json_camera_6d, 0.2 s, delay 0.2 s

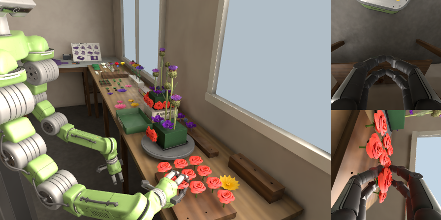R 59 269 786, 53 -2 85, 19 -97 -14, 10, tips 19 -12 146, 18 14 146, -18 14 146, -18 -15 146. L -261 391 1176, 10 85 51, -38 -44 81, 0, tips 18 7 146, 18 -6 146, -18 -7 146, -18 6 146. Base. Camera 1530, 4 -92 -40
{"right": {"position": [0.059, 0.269, 0.786], "rotation": [-0.828, -0.235, 0.509, 0.189, -0.972, -0.141], "gripper": 0.010, "thumb": [0.019, -0.012, 0.146], "index": [0.018, 0.014, 0.146], "middle": [-0.018, 0.014, 0.146], "ring": [-0.018, -0.015, 0.146]}, "left": {"position": [-0.261, 0.391, 1.176], "rotation": [-0.919, 0.278, -0.280, -0.381, -0.443, 0.812], "gripper": 0.000, "thumb": [0.018, 0.007, 0.146], "index": [0.018, -0.006, 0.146], "middle": [-0.018, -0.007, 0.146], "ring": [-0.018, 0.006, 0.146]}, "base": [0.000, 0.000, 0.000]}

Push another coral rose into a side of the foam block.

{"right": {"position": [0.043, 0.215, 0.783], "rotation": [-0.927, 0.166, 0.337, -0.147, -0.986, 0.082], "gripper": 0.000, "thumb": [0.019, -0.004, 0.142], "index": [0.018, 0.001, 0.141], "middle": [-0.018, 0.003, 0.141], "ring": [-0.018, -0.002, 0.141]}, "left": {"position": [-0.261, 0.391, 1.176], "rotation": [-0.919, 0.278, -0.280, -0.381, -0.442, 0.812], "gripper": 0.000, "thumb": [0.018, 0.005, 0.145], "index": [0.018, -0.003, 0.145], "middle": [-0.018, -0.003, 0.144], "ring": [-0.018, 0.003, 0.144]}, "base": [0.000, 0.000, 0.000]}
